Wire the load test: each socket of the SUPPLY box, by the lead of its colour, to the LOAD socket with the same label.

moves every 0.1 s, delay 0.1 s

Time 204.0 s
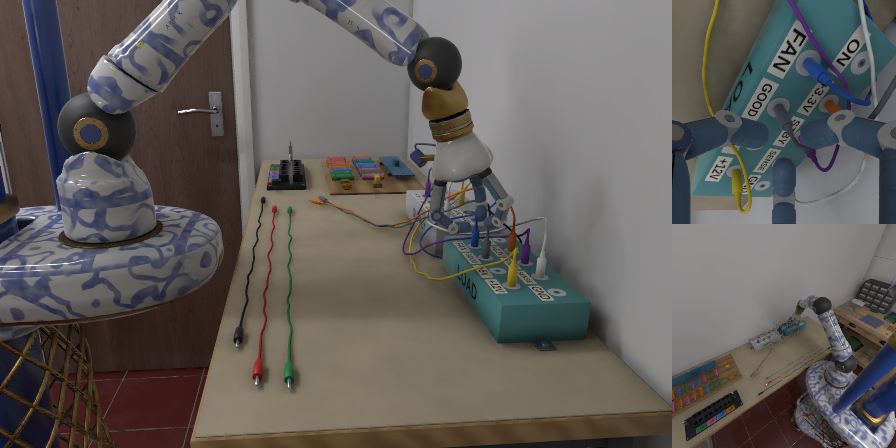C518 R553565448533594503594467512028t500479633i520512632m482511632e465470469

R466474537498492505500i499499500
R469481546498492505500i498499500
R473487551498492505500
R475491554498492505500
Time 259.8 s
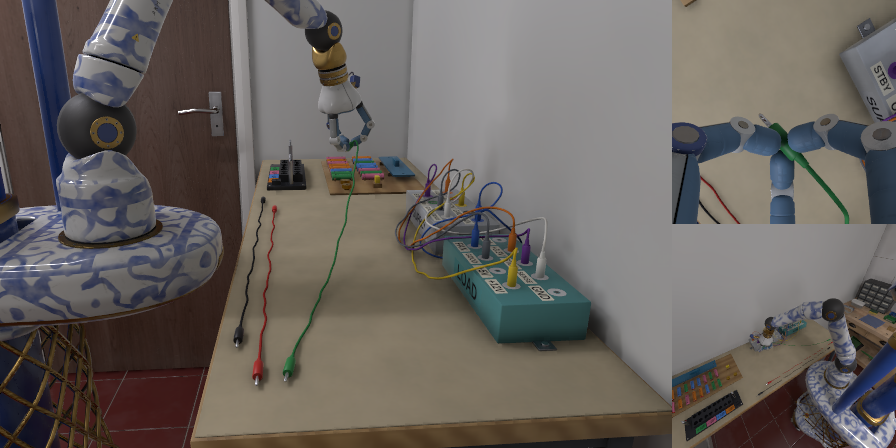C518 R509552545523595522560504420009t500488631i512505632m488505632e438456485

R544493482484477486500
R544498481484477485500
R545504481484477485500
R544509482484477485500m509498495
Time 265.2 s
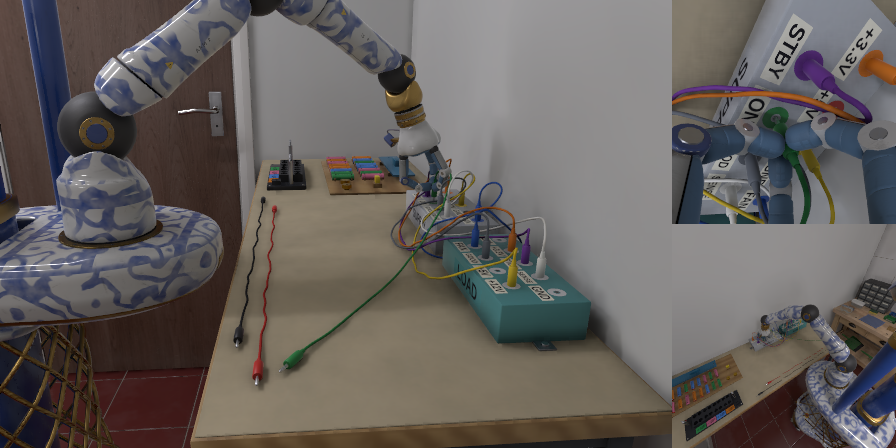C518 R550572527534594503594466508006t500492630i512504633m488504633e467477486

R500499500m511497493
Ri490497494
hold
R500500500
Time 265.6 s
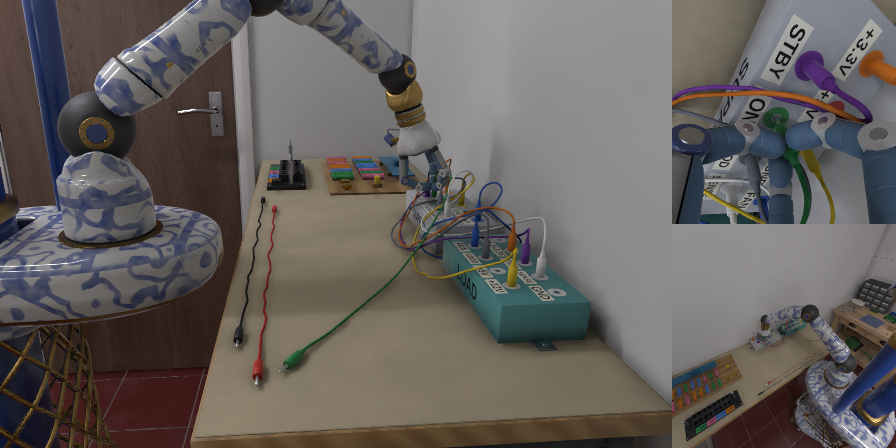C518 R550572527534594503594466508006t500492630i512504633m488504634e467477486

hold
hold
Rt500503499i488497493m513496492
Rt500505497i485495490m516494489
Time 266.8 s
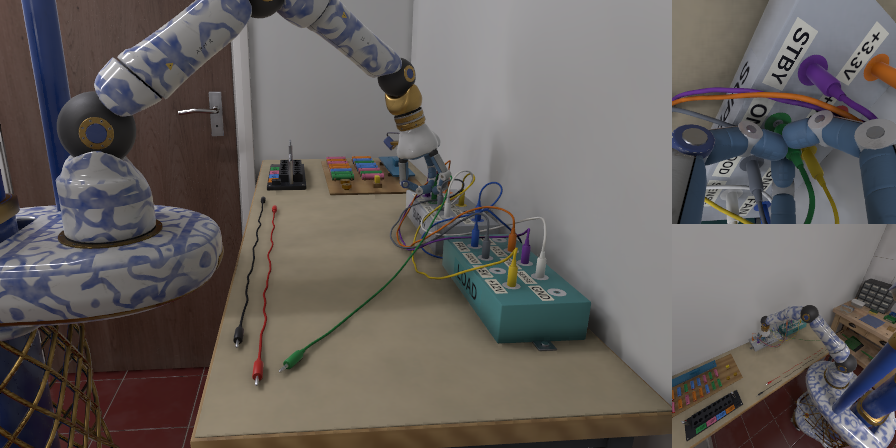C518 R550574527534594503594466508004t500494629i512501633m488506634e468478486

R500502500i485495489
R500500500t500501499i489497492m512494490
R501497500t500494502i497502497m504498496
R501494500t500490503i503505499m498502498
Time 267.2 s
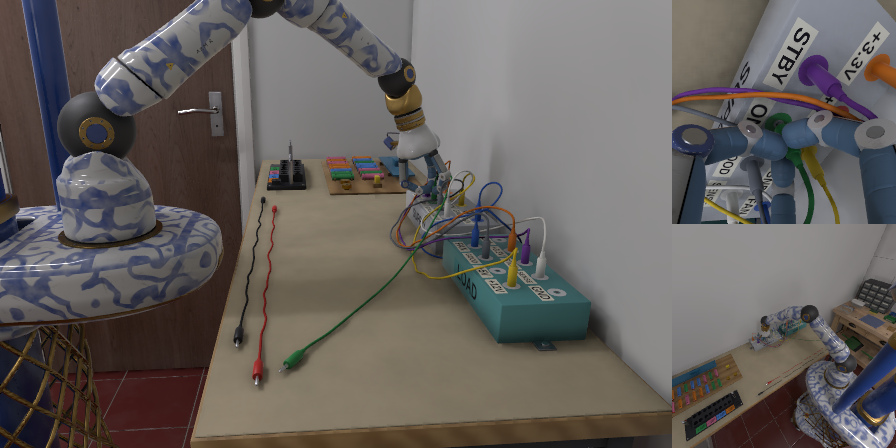C518 R550574527534594503594466508005t500493629i512500633m488506634e468478486

R501490500t500491503i504506500m497503499
R502488500t500502501i498505500m502501499
R502492500t500505501i499503501m501501500
hold
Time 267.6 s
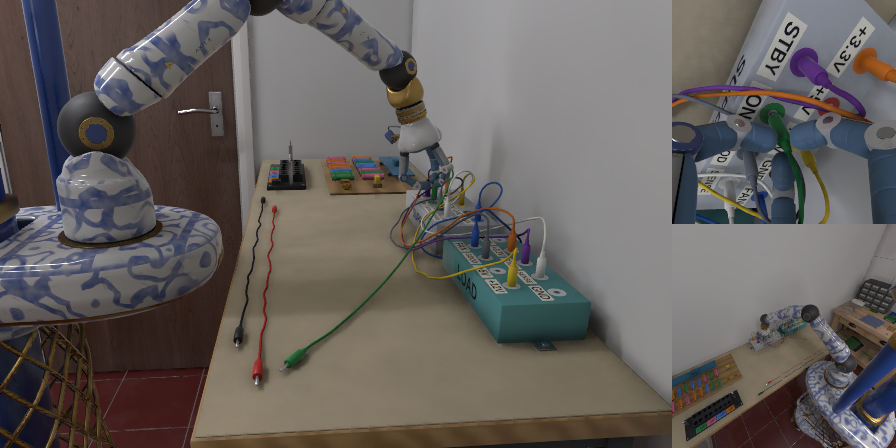C518 R551570527534594503594466508011t500488632i513506632m488507633e467477486

R500499499t500505500m499501500
R500499499t500505500
R500499500t500505500
Rt500505500
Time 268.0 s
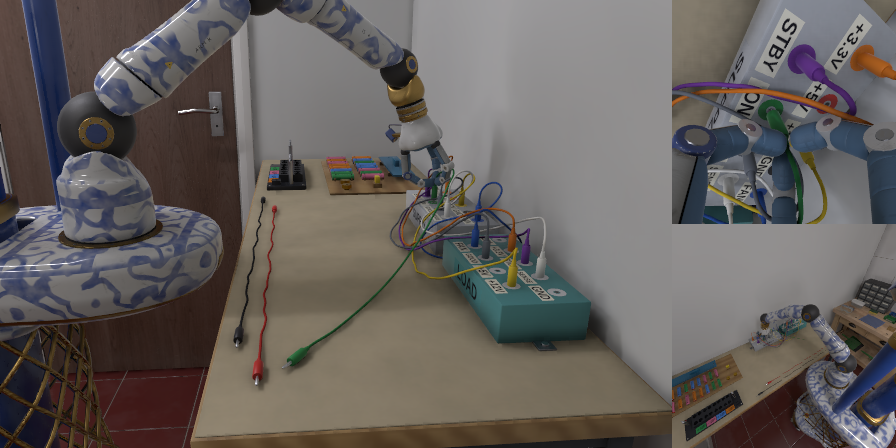C518 R551569527534594503594466508007t500494633i512507633m488507632e467477485

Rt500505500
R500500500t500502498i496498498m503498498
R501503500t500505495i491495495m508495495
R501507500t500508492i488493491m512493492
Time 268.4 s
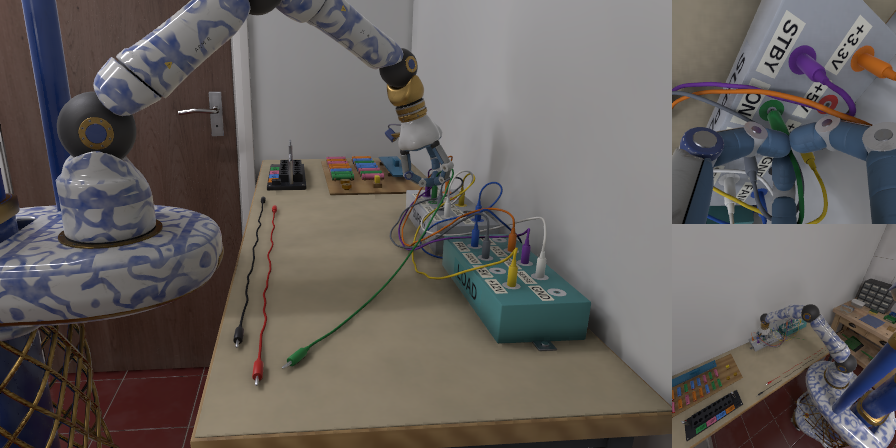C518 R551570527534594503594466508003t500496633i511506632m489506631e467477485

R500509500
R500510500t500508495i492495494
R500512500
R501514500t500507496
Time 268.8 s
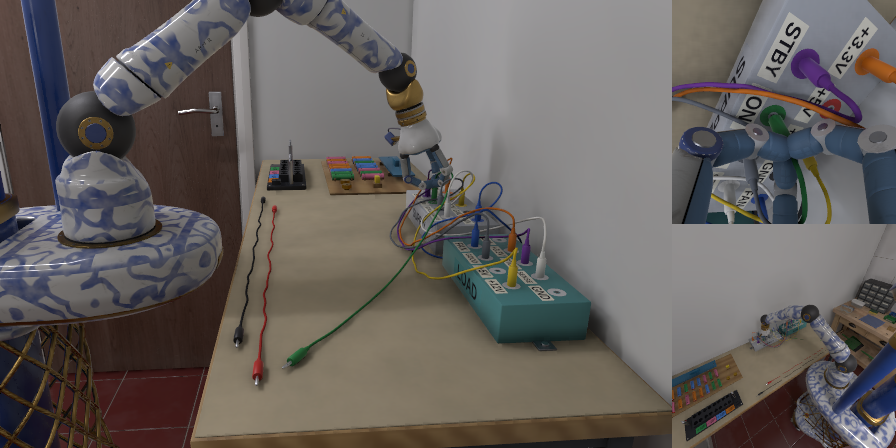C518 R551571527534594504594465508000t500499630i507506630m492506629e468478486

R501517499
R502516500
hold
Rm508494497
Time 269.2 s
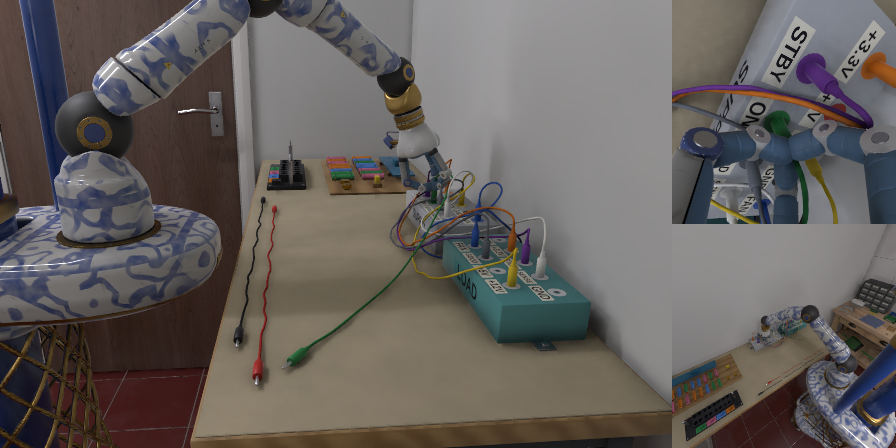C518 R550573527535594504593465508000t500500628i508507629m492506628e468478486

R503510500t500500501i495495498m505495499
R503505500t500491503i501498501m499499502
R503500500t500486504i505501503m495501504
R502496500t500486504i506502503m494503504
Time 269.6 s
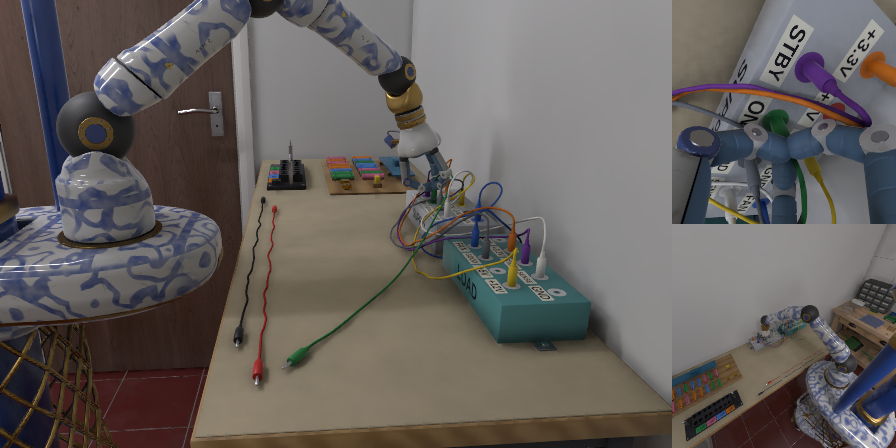C518 R551573527534594503594466508000t500496629i509505629m491505628e468478486

R501494500t500488504i505503503m495504504
R500495499t500492503i504502503m496503503
R500496499t500499500
Rt500502499i502501501
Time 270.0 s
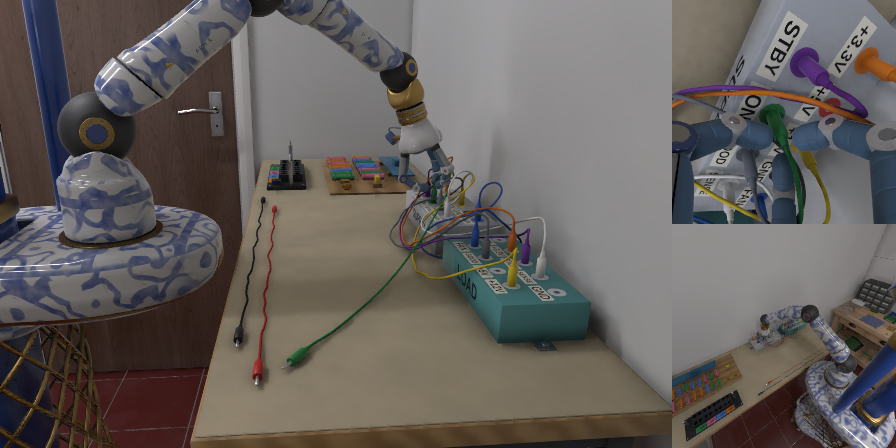C518 R551571527534594503594466508018t500482633i514508633m486508633e468478486

hold
hold
R492490499499498502500t500495500i506503499m494504499
R482479497497495504500t500494500i507504499m493504499
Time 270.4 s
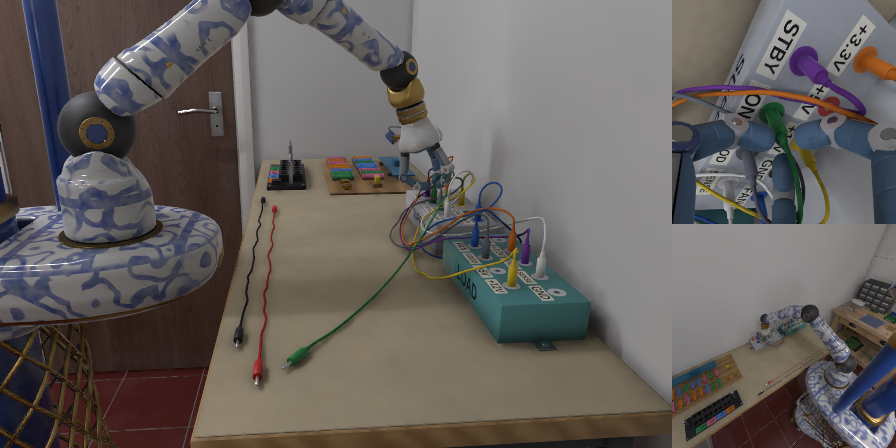C518 R551570527533594503594466508018t500484632i515509634m485509634e467477486

R472471485495492507500m494504499
R466469472494490510500i501501500m499501499
R466473459494489512500m502499500
R468481451493488512500i498499500
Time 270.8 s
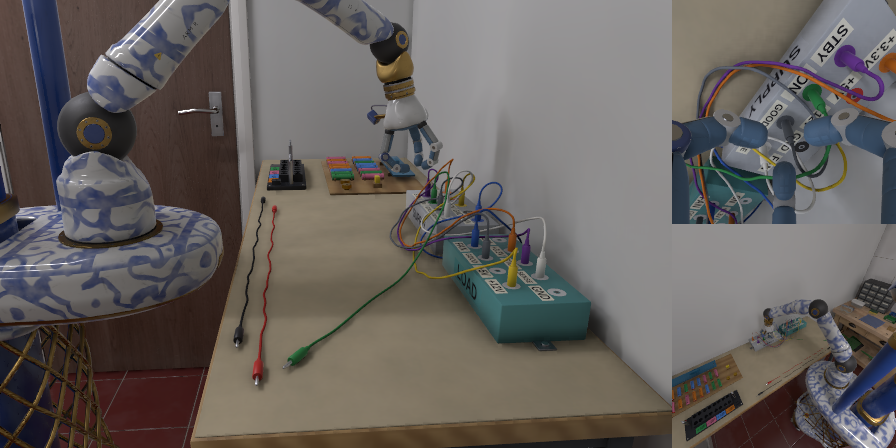C518 R538558518523597500595477522031t500478632i521512633m479512633e461469480

R472488446493488511500
R475491443493489511500
R476494441493490511500
R476498441494490511500
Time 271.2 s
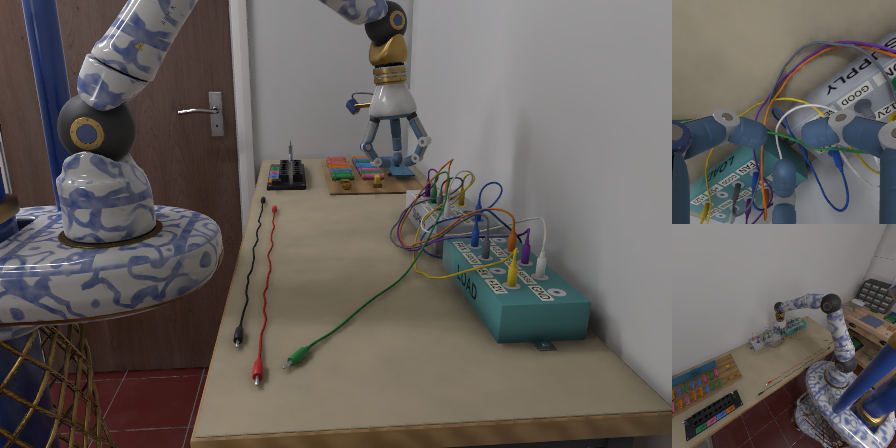C518 R527553495509599493592494540028t500478632i519511633m481511633e453461469

R476501441494490511500
R476503441493490511500
R477505441493490511500
R477507441494490510500
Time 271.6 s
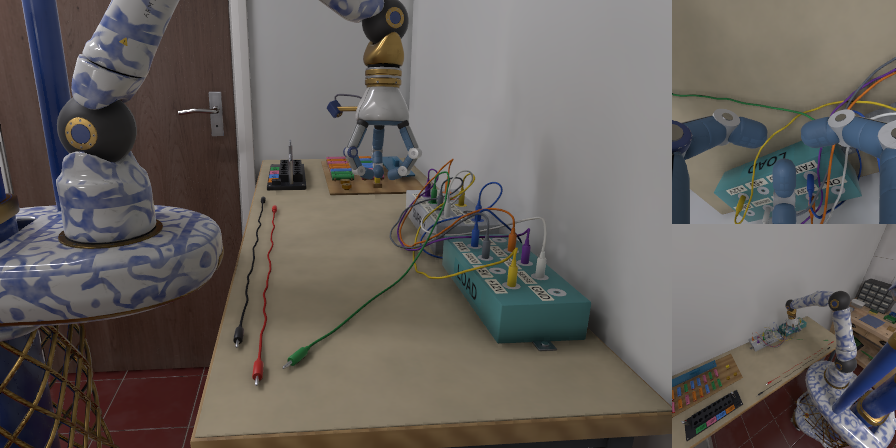C518 R517554469497599484584511553028t500478632i519511633m481511633e448457461

R477511442494490510500
R477513443493490509500
R477516443493490509500
R477517443494491509500
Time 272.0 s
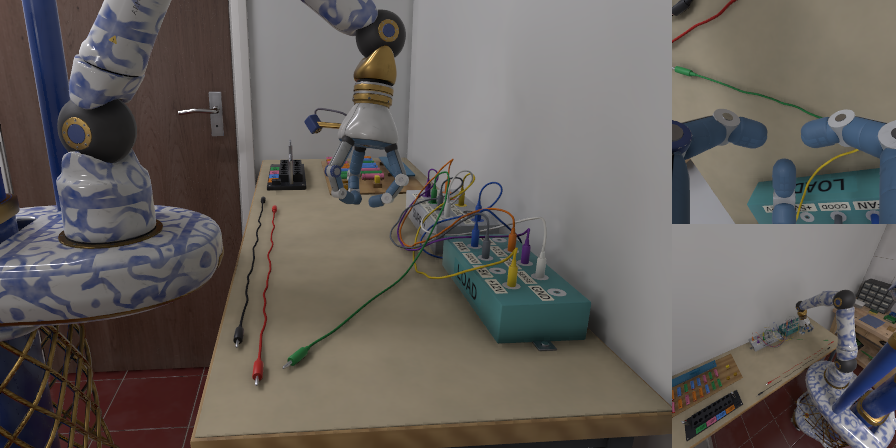C518 R507559444487596474573527563028t500478632i519511633m481511633e446456456

R478520445494491509500e506505483
R478522446494490509500
R478526447494490510500
R480528450494490509500
